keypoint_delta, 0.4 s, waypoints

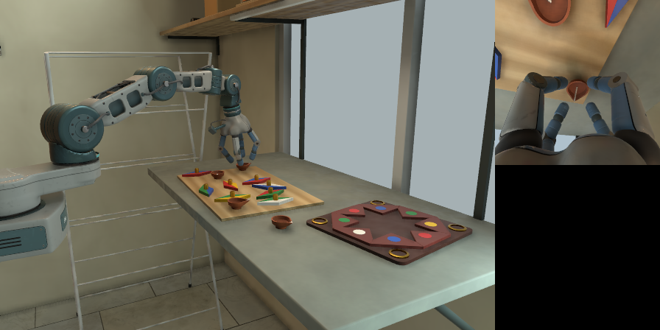R -28 310 1407, 16 98 15, 8 -16 98, 54, tips 0 -37 158, 37 0 158, 0 37 158, -37 0 158. Base. Camera 368, 0 23 97, 100 2 0

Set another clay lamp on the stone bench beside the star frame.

R503521503496500500505499499i500500500m500501500r500500500 B500500500
